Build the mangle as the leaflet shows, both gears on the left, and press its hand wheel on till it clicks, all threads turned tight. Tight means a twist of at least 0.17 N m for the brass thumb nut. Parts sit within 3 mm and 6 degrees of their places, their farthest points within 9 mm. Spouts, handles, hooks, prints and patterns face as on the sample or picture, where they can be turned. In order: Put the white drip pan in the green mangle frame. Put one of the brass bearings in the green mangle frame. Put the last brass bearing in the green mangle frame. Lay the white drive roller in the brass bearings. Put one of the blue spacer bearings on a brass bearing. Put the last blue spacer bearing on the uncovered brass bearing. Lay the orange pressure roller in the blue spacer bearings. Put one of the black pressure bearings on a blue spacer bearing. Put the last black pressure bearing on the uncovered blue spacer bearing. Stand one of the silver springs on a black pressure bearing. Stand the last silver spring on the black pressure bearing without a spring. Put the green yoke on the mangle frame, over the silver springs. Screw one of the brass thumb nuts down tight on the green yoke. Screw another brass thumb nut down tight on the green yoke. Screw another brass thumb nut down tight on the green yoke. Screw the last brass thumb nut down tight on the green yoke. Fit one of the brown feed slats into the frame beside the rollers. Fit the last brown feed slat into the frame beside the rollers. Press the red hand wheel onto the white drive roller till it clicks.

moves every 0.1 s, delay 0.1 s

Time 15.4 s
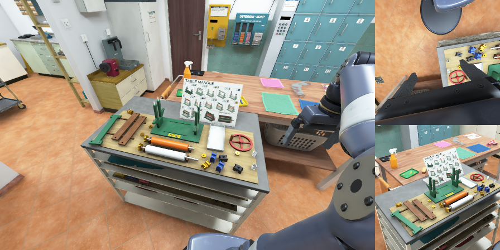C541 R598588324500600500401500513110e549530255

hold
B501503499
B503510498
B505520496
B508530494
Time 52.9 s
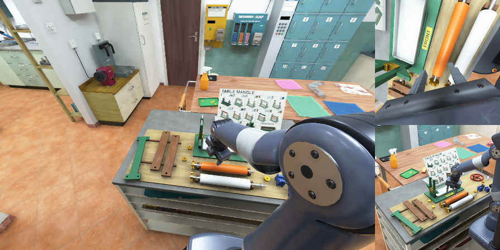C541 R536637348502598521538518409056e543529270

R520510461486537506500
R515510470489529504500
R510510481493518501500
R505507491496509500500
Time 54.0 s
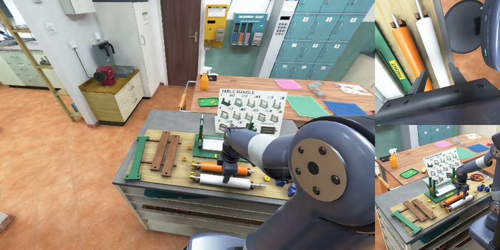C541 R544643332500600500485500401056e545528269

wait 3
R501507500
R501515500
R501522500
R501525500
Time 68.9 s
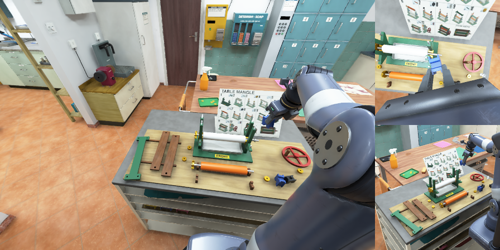C541 R590596369503593538598490517024e554529271

R482507525510524508500
R489509514507514505500
R495506506504507503500
hold
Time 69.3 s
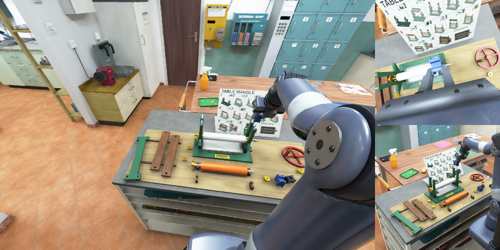C541 R584598379507587548599500486024e552529273

R501500499
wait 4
R501500499
hold
hold
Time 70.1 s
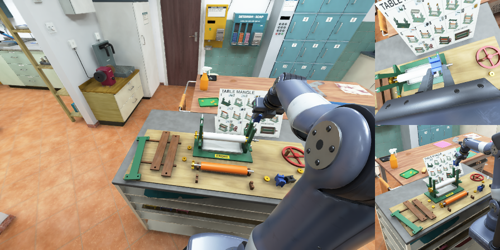C541 R584599379507587548599501485024e552529273

hold
R500503500
R500507499
R500510499
R501512499
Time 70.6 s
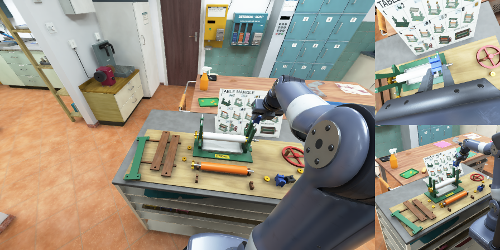C541 R584601379507587548599501485024e552530273

R501520500
R500527500
R500532499
R500533499
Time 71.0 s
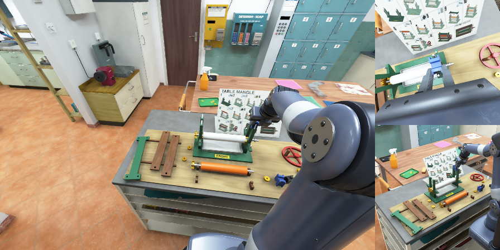C541 R584611379507587548599501485024e553530275

R500534499
R500533499
R500528499
R500521499
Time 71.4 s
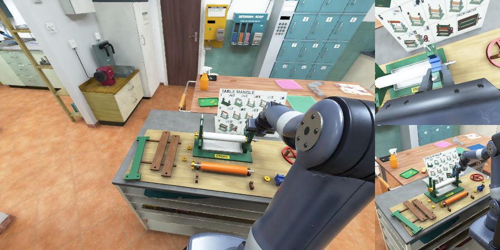C541 R584625379507587548599501485024e555532281

R500514499
R501510499
hold
R500501500
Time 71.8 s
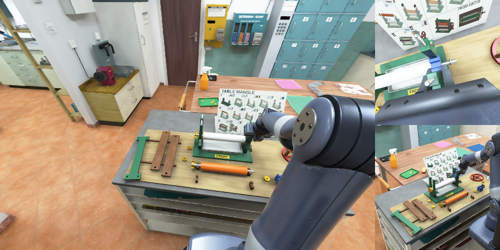C541 R584631379507587549599501485024e556533284

hold
hold
R500501499499499500510
R500501499499499500509
R501500500500500500500
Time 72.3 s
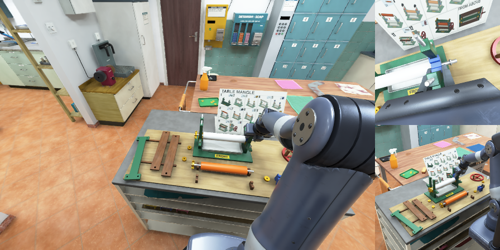C541 R584632379507587548599500485029e556533284

hold
R500498499
R499491495
R499482490
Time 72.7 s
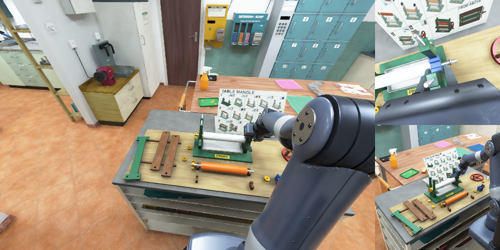C541 R584632379507587548599500485033e556533284

R499474485
R498471482499498499507
R500475477496491496500
R503484473492482493500
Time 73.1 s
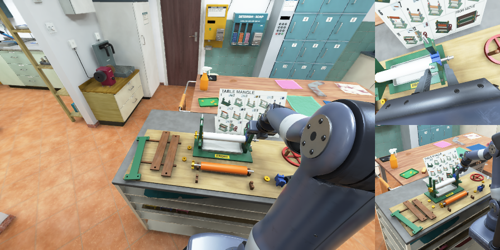C541 R583622373507588548599500486039e553530275

R506497471487473490500
R509506470485466488500
R510511470484461489500
R509511471485461492500
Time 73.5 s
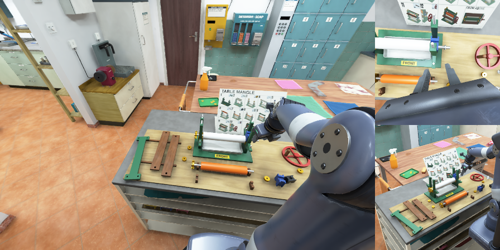C541 R586619361504594534596486526040e552529270

R509510471485461494500
R510510470485460495500
R509510470486459498500
R509510469486459500500
